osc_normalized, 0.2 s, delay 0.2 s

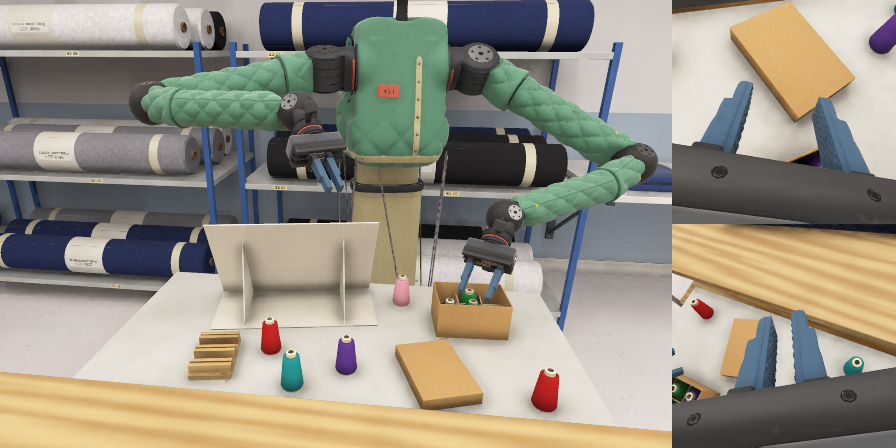R 774 -225 409, 74 35 -58, 43 -90 -1, 14. L 729 94 150, 64 -47 -61, -59 -81 0, 50. Base. Camera 1626 -235 653, -93 2 -36, 2 100 0

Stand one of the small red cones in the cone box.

[0.000, 0.000, 0.000, 0.000, 0.000, 0.000, 0.75, 0.255, 0.132, -0.007, -0.013, -0.008, 0.194, 0.09, 0.000, 0.000, 0.000]
